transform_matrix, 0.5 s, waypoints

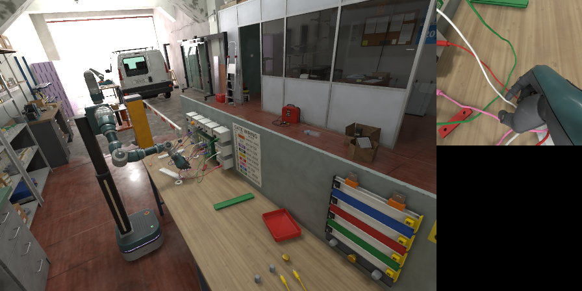R 498 -472 955, 61 13 -78, -17 -94 -30, 9, tips 15 30 124, 15 64 125, 6 44 74, -10 40 66, -22 39 60. Base. Camera 87 -1814 1763, 40 80 -44, 86 -49 -11
matrix: 0.771 -0.168 0.615 0.498 -0.312 -0.940 0.134 -0.472 0.556 -0.295 -0.777 0.955; gripper: 0.009; thumb: 0.015 0.030 0.124; index: 0.015 0.064 0.125; middle: 0.006 0.044 0.074; ring: -0.010 0.040 0.066; little: -0.022 0.039 0.060
base: 0.000 0.000 0.000

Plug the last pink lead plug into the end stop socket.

matrix: 0.765 -0.187 0.616 0.518 -0.311 -0.945 0.099 -0.462 0.563 -0.267 -0.782 0.933; gripper: 0.005; thumb: 0.015 0.031 0.125; index: 0.015 0.063 0.125; middle: 0.007 0.044 0.075; little: -0.021 0.039 0.060
